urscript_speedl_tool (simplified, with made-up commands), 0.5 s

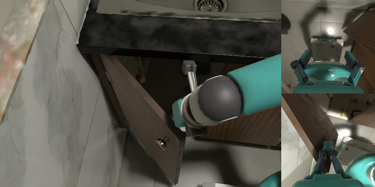R 28 614 230, -26 94 21, 96 23 16, 0. L -40 702 -39, 0 100 0, 15 0 99, 96. Camera 1401, -9 89 44, 100 10 0

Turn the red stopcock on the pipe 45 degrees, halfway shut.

right: speedl(in_tool([-0.052, -0.197, 0.050, 0.55, -0.30, -0.13]), a=5)
right: rq_move(255)
left: speedl(in_tool([0.000, 0.000, 0.000, 0.00, 0.00, 0.00]), a=5)
left: rq_move(0)
